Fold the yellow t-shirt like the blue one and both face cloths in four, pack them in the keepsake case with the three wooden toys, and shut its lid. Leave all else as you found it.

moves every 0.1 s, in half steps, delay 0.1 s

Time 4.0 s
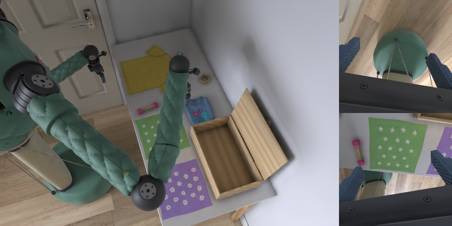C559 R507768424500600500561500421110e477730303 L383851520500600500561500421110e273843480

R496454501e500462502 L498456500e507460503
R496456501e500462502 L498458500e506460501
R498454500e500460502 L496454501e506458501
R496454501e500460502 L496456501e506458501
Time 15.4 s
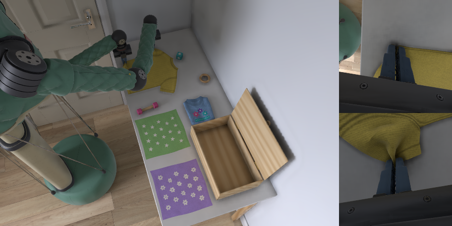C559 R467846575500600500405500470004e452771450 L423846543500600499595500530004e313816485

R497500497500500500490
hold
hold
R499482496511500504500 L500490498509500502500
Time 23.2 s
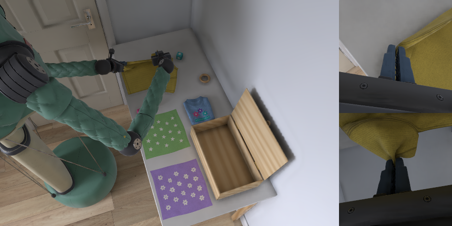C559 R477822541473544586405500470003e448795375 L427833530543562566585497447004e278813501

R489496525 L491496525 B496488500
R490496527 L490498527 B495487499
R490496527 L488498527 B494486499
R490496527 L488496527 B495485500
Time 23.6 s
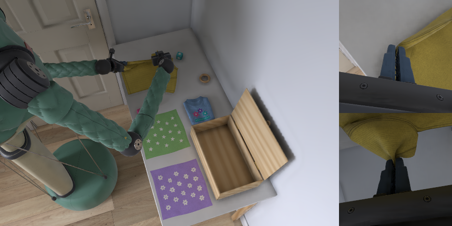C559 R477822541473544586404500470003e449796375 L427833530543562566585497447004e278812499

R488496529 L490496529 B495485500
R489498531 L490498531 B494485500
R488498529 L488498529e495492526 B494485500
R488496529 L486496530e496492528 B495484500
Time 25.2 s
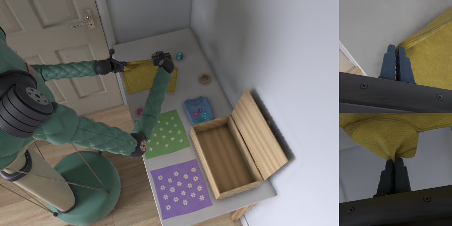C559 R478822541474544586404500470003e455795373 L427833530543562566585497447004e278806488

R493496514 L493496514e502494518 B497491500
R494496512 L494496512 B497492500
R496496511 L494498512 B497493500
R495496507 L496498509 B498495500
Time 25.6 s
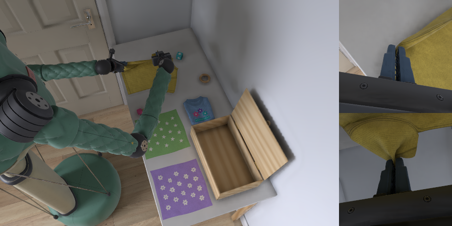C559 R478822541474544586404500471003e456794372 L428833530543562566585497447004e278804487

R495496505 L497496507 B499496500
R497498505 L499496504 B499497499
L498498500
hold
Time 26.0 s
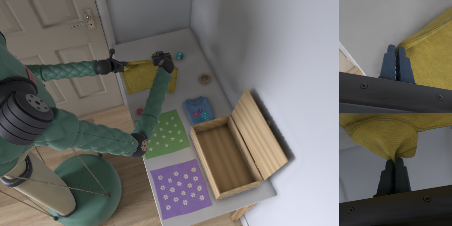C559 R478822541474544586404500471003e456794372 L428833530543562566585497447004e278804486

hold
hold
hold
hold
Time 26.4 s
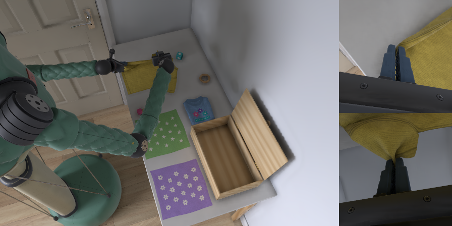C559 R478822541474544586404500471003e456794372 L428833530543562566585497447004e278804486

hold
Le510506490
Le514518460
Le517526437
Le519526430
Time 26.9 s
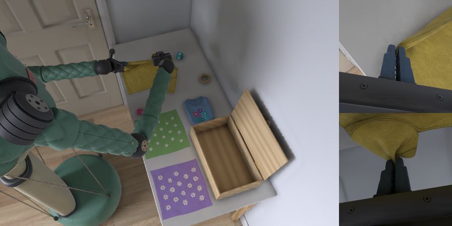C559 R478822541474544586404500471003e456794372 L428833530543562566585497447004e278805482

Le523524427
Le525522429
Le529522428
Le531520428
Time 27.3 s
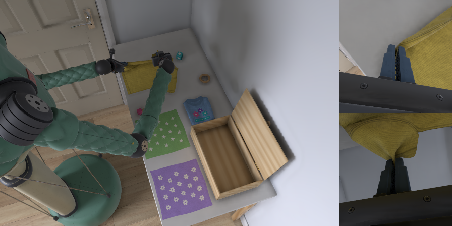C559 R478822541474544586404500471003e456794372 L428833530543562566585497447004e281810466

Le533516427
Le529512444
hold
hold
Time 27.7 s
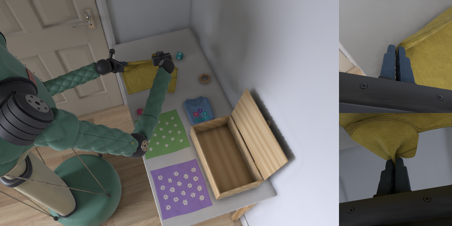C559 R478822541474544586404500471003e456794372 L428833530543562566585497447004e286814451

hold
hold
hold
R497496497502500502500 L498496498502516500500
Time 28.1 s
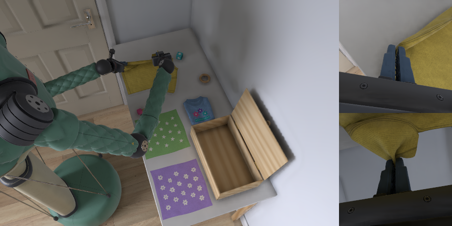C559 R478822541474544586404500471003e456794372 L428833530543562566585497447004e286814450

R497496495504500501500 L495494497504532499500
R497498495506500501500 L494496499503538497500
R499500494507500503500 L496496499502538498500
R500502492507500503500 L498496498502538500500
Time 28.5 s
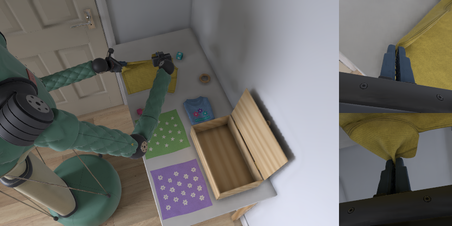C559 R478822540473541587404501471003e455795371 L427833530555560558574498433004e277810461

R502502491507500503500 L500496498504538499500
R502502491507500503500 L502496498503540497500
R502500491507500503500 L501496496503540497500
R501500494509500502500 L500496498502538498500
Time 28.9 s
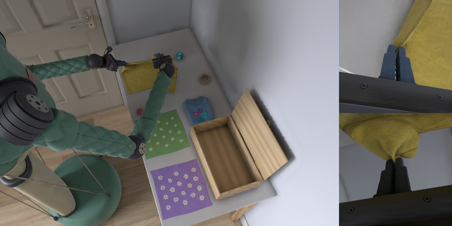C559 R478823539473537589404500470003e453796370 L427833530568559544555499417004e265801483

R501500494 L500496498502536500500
R501500494504500501500 L500496498502522500500
hold
L499496496500504500500
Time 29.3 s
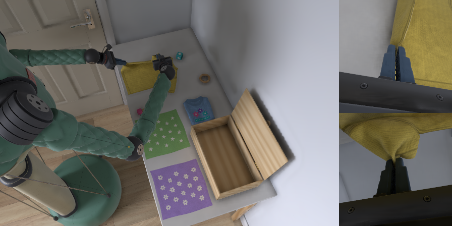C559 R478824538472532590404500470003e451798369 L427832530578557525531500405004e259789503

R499494496 L499494496500502500500
hold
hold
hold
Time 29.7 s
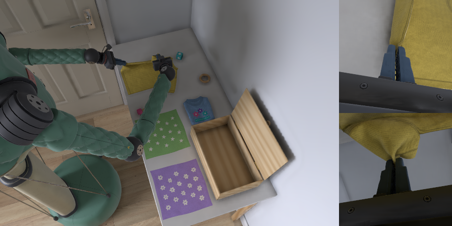C559 R478824538472532591405500470003e450798369 L427832530578557524530500404004e259788504

hold
R501496496 L501496496
hold
hold
hold
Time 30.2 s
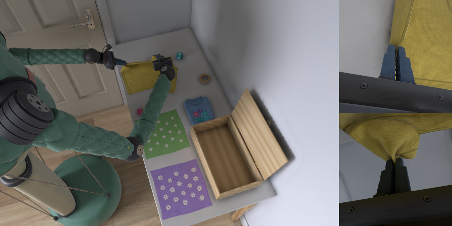C559 R478824538472532590405500470003e450798369 L427832529578557524530500404004e259788504

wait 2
Le509512484
Le511528459
Le513536446
Le516538441
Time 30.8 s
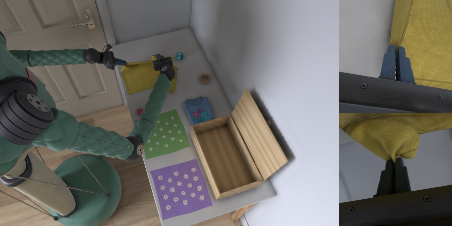C559 R478824538472532590405500470003e450798369 L427832530578557524530500404004e259790500

Le519536438
Le521536436
Le524536435
Le528534434
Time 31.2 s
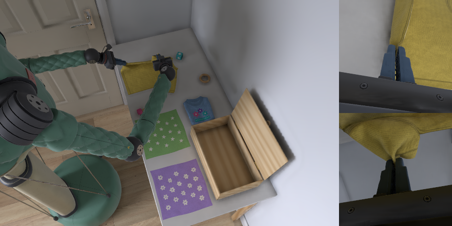C559 R478824538472532591405500470003e450798369 L427832529578557524529500404004e262798486

Le530532434
Le536532431
Le534528439
hold
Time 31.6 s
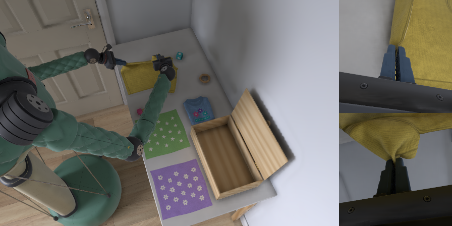C559 R478824538472532590405500470003e450798369 L427832529578557524529500404004e267805470

hold
hold
hold
hold
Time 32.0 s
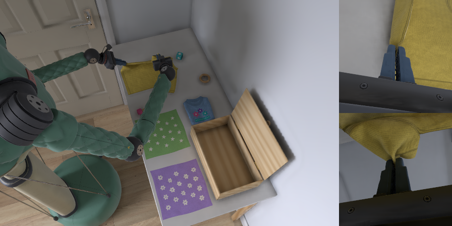C559 R478824538472532590405500470003e450798370 L427832529578557524530500404004e268807466

hold
hold
hold
hold
L500498498502502500500
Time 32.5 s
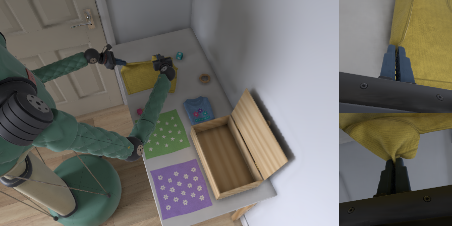C559 R478824538472532591405500470003e450798369 L427832529578557524530500404004e268807466

R501498496502500500500 L501498494513508503500
R501502494504500501500 L502498489525516509500
R500502492507500503500 L503500487529520510500
R501502494507500503500 L504502489531522510500
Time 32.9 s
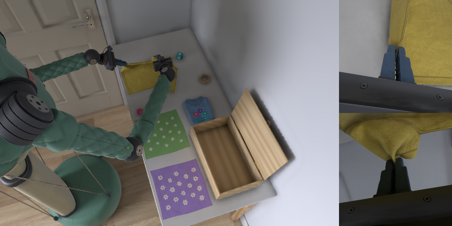C559 R478825537472530591405500470003e449798369 L428832528578557525522512403004e267805469

R503502493507500503500 L503502487531522510500
R501504494506500501500 L502502489528522508500
R500502492506500501500 L502502489528522508500
R501502494509502502500 L502502489529522510500
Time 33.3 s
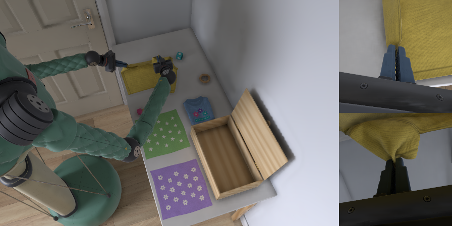C559 R479826536471525592405500470003e447800369 L428834526578557525504535406004e264802478

R501502494509502502500 L502504489529522510500e501486541
R501504494507500503500 L502504491531522510500e503486540
R503504493507500503500 L502506491531522510500
R501504494507500503500 L502504491529522510500
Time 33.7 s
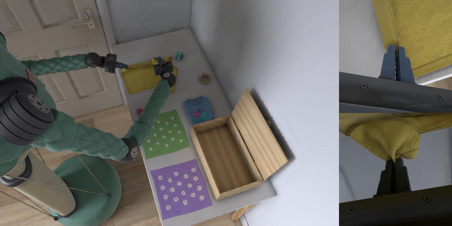C559 R479827536471520594404500471003e443802370 L429835525578557525486555418004e262798486

R499504494506500501500 L503506493529522510500
R501502494506500501500 L502506491529522510500
R501502494507500503500 L500508492528522508500
R501504494507500503500 L501508494528522508500
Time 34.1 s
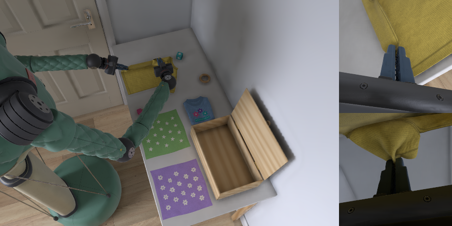C559 R479829535471515594404500470003e440803370 L430837524578557525469569435004e262794495

R501504494507500503500 L501508496529522510500
R501506494507500503500 L501508496529520510500
R501506496507500503500 L501508494531522510500
R499504496506500501500 L501508494528520508500
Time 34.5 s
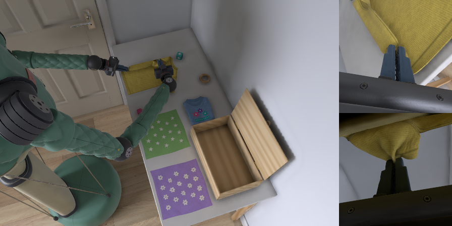C559 R480831534470510595405500470003e436804372 L430840523578557525455579458004e262790503

L502502498517512504500
L499500496
hold
hold
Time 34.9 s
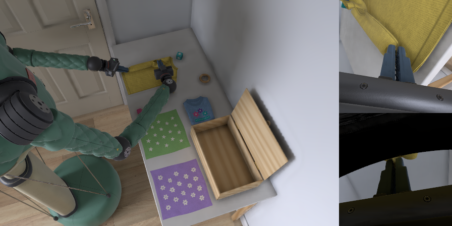C559 R479832534470508595405500470003e435804373 L430841523578557525450581470004e263788507

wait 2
R503496493500500500510 L498496498500500500506
R504496489500500500521 L498494498500500500515
R503496485 L498494498
R503496485502500500530 L496494499500500500509
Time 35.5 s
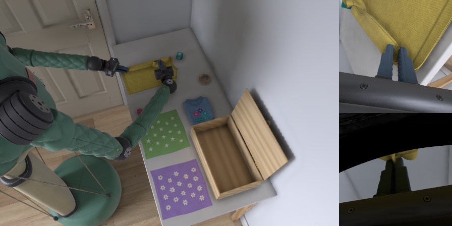C559 R480831533470508595405500470003e435804372 L430841523578557525450581470010e262788507

R503496485 L495494497
R505496485 L495496497
R507494476 L493494497
R509494465498500500500 L490494494500500500503
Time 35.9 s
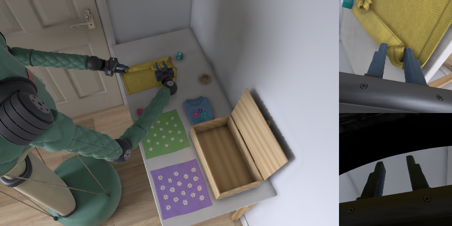C559 R481831530470507595405501470036e435805370 L429840523578557525450581470028e262787508

R511494459496500499500 L488492492
R512492461491500498500 L486490491
R512490462483500496500 L484490491
R511488465476500493500 L483490489500500500503
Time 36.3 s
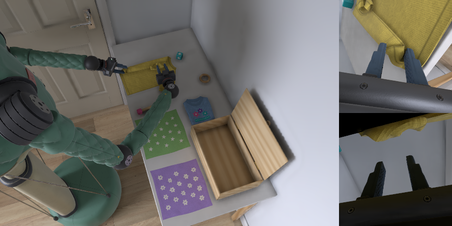C559 R483831523471511595404500470036e438805361 L426839522578557525450581470031e259786507

R513488464474500492500 L485486487
R509488465472500492503e562470464 L485484487
R509486467471500490500 L485484489
R510484469473498490500 L485484487502500500503
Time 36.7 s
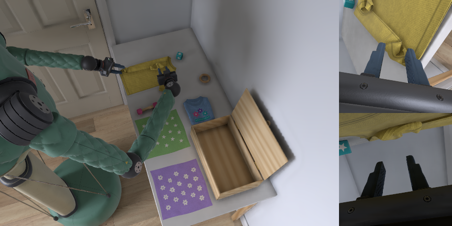C559 R486829515472532591404500471036e451800350 L423837520578557525450581469034e255784507

R508484470472498492500 L485482487
R508480472472500492500 L487480487500500500500
R508480474472500492500 L489480488
R510480473472500492500 L491482488500500500503
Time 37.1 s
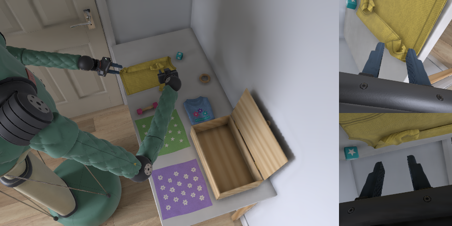C559 R487826509475552582404500471039e463793344 L420833518578557525450581470037e252783506

R508478474472498492500 L493484487
R509478475474500492500 L493484489
R503484485485500495500
hold
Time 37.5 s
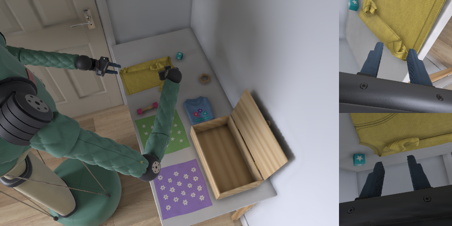C559 R490822504479569569404500471039e472786343 L418830515578557525450581470040e250782506

hold
R500496498 L499496496
Le507508494
Le506522472
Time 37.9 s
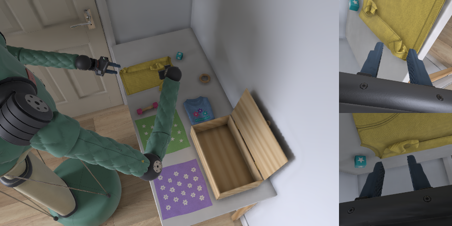C559 R490821504479571567404500470039e473785343 L418830515578557525450581470040e250781506

Le506532452
Le505536441
Le508538437
L500498498e512538434
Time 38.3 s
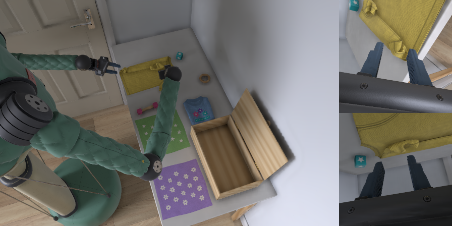C559 R490821504479571568404500470039e473785343 L418830515578557525450581470040e249787496

Le514538433
Le517538431
Le521536428
Le523534427
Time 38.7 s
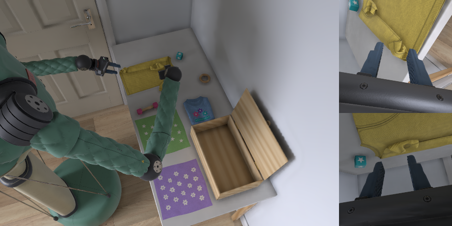C559 R490821504479571567404500470039e473786343 L418830515578557525450581470040e250794481

Le527534428
L500498498e530534426
Le534530425
Le532524440
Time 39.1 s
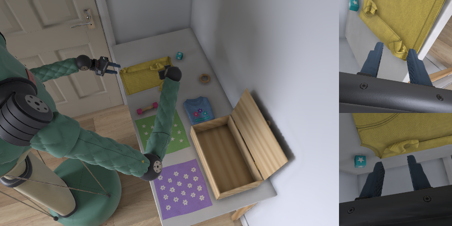C559 R490821504479571568404500470039e473786343 L418830515578557524450581470040e254801464

hold
hold
hold
R494498510497494497496 L501496504499500504495
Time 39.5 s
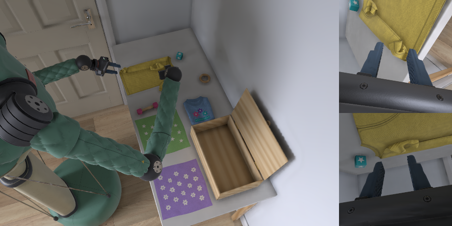C559 R490821503479571568404500470039e473786343 L418830515578557525450581470040e257804456

R488498521496488493492 L506494509497500507489
R488498527496486493500 L511494512498500509500
R490498529496484493495 L513494511498500509484
R488496529496480491500 L515494511498500509500
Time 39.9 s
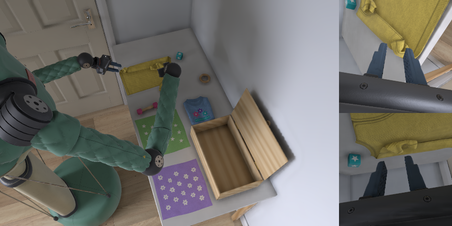C559 R488821508477573564407503462026e474784349 L420829517575561524446578469023e260805459

R486498530495480489495 L517494511496500511495e541510526
R485496532493480489500 L517494513497500513500e545512527
R487498532493478489496 L517494513497500513494e546510531
R487498532493476487500 L519496512497500513500e546510533
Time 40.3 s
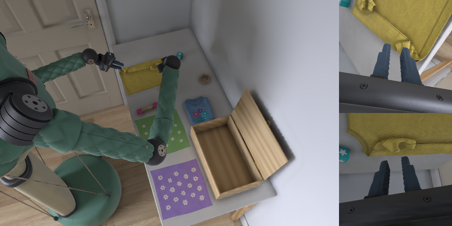C559 R485822516473578557415508448017e477780359 L424829520570568522440572467012e267806464

R487498534493476487495 L521496512495500513496e549508534
R487500532493474485500 L519498512495500513500e549508534
R487500532493474485497 L519500512495500513495e550506532
R488502529493474485500 L521502510495500513500
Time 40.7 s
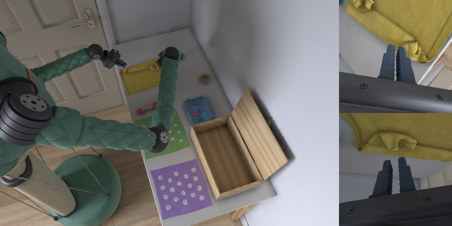C559 R483822523472584547428513432008e480775371 L428829524562576520433565464000e275808470

R488502529493472487500 L521504510497500515500
R488504527493472487500 L516506509497500515500
R487502525493472485492 L516508507495500513500
R489504525492472483500 L516510507495500515500
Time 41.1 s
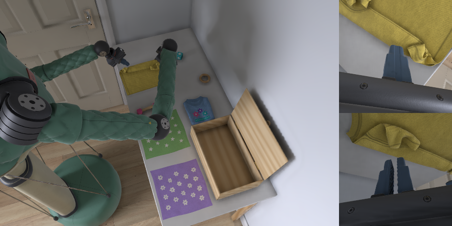C559 R480824529471588538442515420008e481770383 L432831526555582518427557463000e284809476

R491508523493472485500 L514512507495500515500
R490508521493472485500 L513512505497500513500
R490510519493472485500 L511516504497500513500
R493510516493472485500e483482559 L509516502496500511500
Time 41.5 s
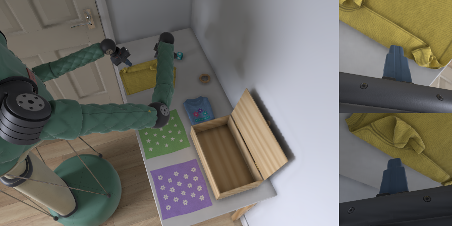C559 R478826536475594525466516407000e481764395 L436834528545588514421547461000e292809481

R493512516493472485500 L506518501498500509500
R495514513493474485500 L506518501
R494514510493474485500 L504518499e518502498
R495514507493474487500 L502518498e515502495
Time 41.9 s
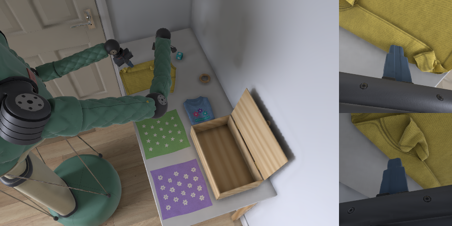C559 R477830539482597515487513402000e478760405 L437839529540591513419542460000e296809483

R495516507493474487500 L502518498e514502497
R497518505495476487500 L500516500500500500500e511500502
R497518503495478487500 L500514498e511500502
R500516500495480489500 L500506498
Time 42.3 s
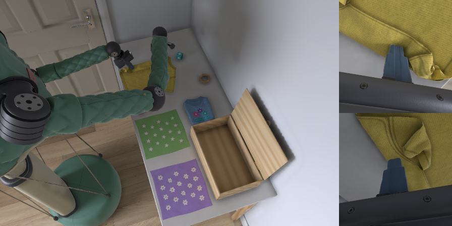C559 R476835541489599507507508401000e476757412 L438843529540591513419542460000e297809481

R497516503495480489500
R498518500493482489500
R500516498494482491500 L500500498
R499514496496484493500
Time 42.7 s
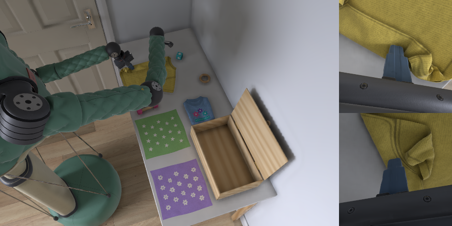C559 R476839542496600502522502402000e473754417 L438844529540591513419542460000e297809481

R500510498498486492500
R500506498
hold
R501496496
